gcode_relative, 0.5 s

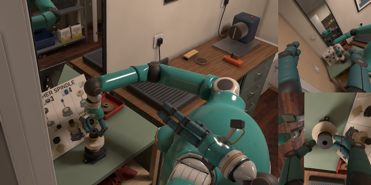R 489 4 159, 0 1 -100, 100 -5 0, 46, tips 0 -32 145, 12 31 147, -12 31 146. L 51 248 616, 86 -51 -1, -41 -68 -61, 126, tips 0 75 145, 12 -74 147, -12 -74 147. Base. Camera -81 789 1085, 34 -73 -59, -88 -46 6

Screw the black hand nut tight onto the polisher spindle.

T1 G91 G1 X0.5 Y1.1 Z0.2 A0.0 B-0.1 C59.0 S45.8
